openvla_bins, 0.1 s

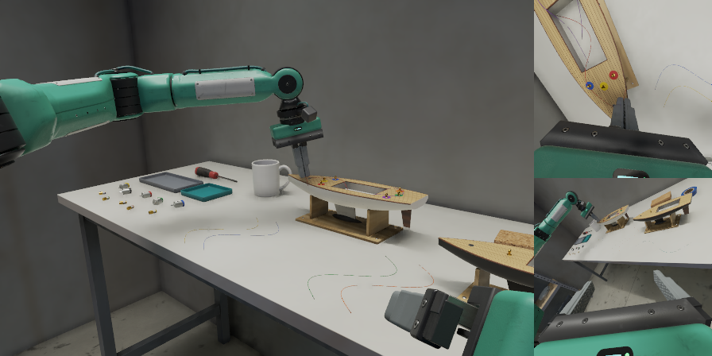R 141 109 268, 1 20 98, 91 41 -9, 110. L 87 -15 998, 21 94 27, -96 24 -11, 1. Camera 1153, -4 -97 -25

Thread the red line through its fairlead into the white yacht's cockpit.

128 128 128 128 128 128 255 129 129 127 127 95 116 11
